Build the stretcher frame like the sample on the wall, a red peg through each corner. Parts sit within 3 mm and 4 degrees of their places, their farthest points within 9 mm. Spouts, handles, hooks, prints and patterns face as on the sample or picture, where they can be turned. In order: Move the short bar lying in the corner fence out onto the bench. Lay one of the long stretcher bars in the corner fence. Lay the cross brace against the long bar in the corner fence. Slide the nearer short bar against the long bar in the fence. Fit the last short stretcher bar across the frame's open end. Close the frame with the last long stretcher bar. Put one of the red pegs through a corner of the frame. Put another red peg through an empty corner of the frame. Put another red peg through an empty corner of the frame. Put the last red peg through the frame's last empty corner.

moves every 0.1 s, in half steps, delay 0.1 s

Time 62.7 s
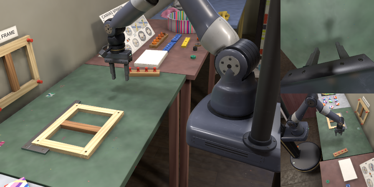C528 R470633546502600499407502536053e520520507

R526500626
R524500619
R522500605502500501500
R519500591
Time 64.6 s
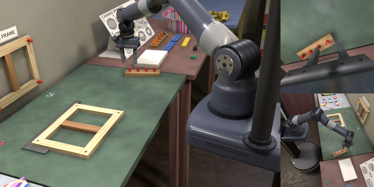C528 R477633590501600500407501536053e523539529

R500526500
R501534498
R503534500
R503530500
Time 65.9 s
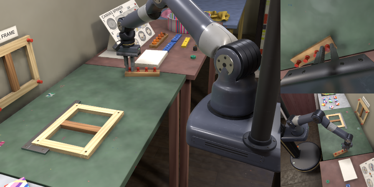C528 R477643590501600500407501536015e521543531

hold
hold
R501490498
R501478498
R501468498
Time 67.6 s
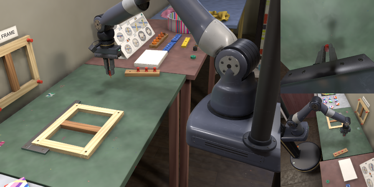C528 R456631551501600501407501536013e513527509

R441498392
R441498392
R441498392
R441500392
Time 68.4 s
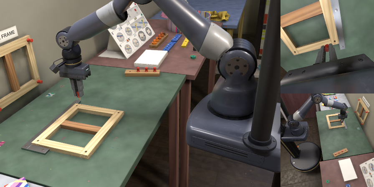C528 R429630502501600501407501536013e499529484

R440498393
R441498394
R441498394
R446498401
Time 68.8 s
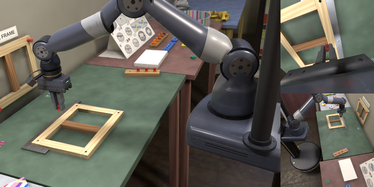C528 R416631479501600501407501536013e492537473

R456500415
R466502435
R474504451
R481510466
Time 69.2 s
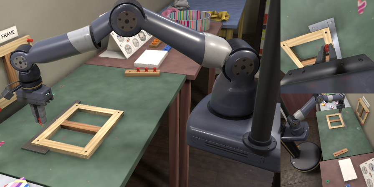C528 R406631460501600501407501536013e486548463

R488518479
R496524489
R501524496
R503518500
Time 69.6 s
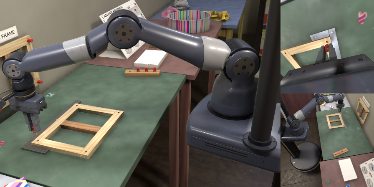C528 R403635454501600501407501536013e484554460

hold
R502500501
hold
hold
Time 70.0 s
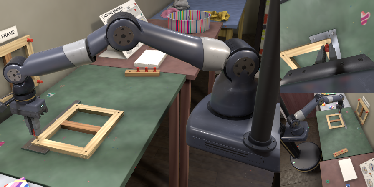C528 R402638454501600500407500536013e483556460

hold
hold
R505496504
hold
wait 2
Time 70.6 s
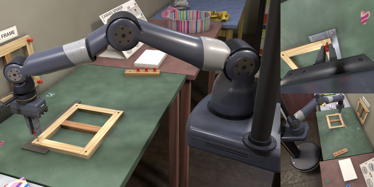C528 R403637454501600500407500536013e483555461

R503506500
R503512500
R503514500
R503514500499500502500
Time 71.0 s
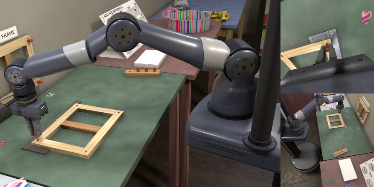C528 R403639454501600500407501536013e483556460

R503520500
R503522502
R504528501
R506530502
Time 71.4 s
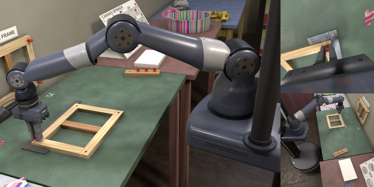C528 R403643454500600500407500536013e483557460

R509528502
R509536502
hold
hold
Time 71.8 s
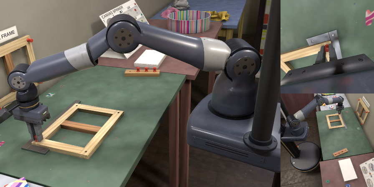C528 R403644454498600500407499536013e483557460

R509526502
R506514502
R504506501
R504500501
hold
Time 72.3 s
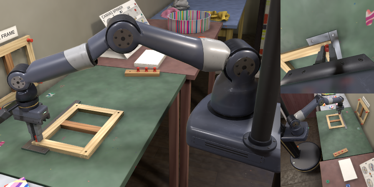C528 R403644454499600500407499536013e483557460

hold
R503498502498500499519
hold
hold
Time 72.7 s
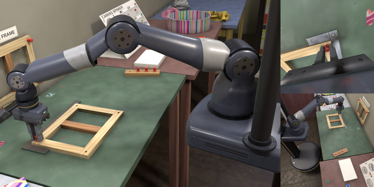C528 R403644454500600499407501536021e483558461

R503498500
hold
hold
R502486501
R502468501
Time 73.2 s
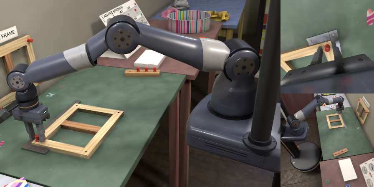C528 R403644454500600499407501536032e482558461

R505452506
R512446514
R527456537
R546476569
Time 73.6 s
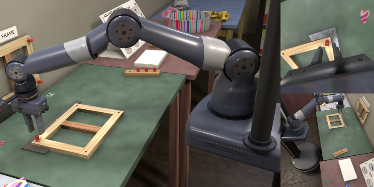C528 R404635455500600499407500536032e484552462

R563488594
R571494602
R573498606
R572498605
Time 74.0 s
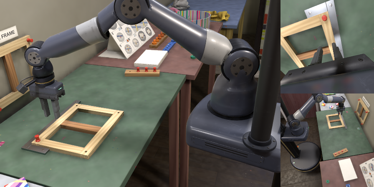C528 R415632474500600499407500536032e492537471

R574498609
R573498606
R573498606
R572498608
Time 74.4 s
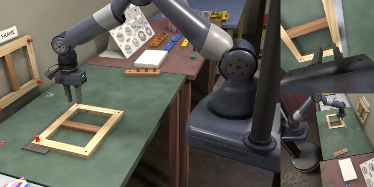C528 R430632498500600499407500536032e500528483

R572498608
R573498606
R572498608
R572500608
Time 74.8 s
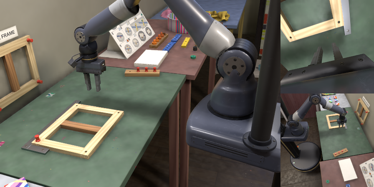C528 R445632522500600499407501536032e508524495

R573500606
R573498606503500500500
R572498605
R572498605
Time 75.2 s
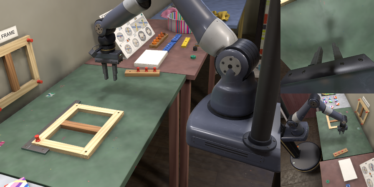C528 R461632546500600499407500536032e515523506

R572500608
R572500608
R566500599
R560502587
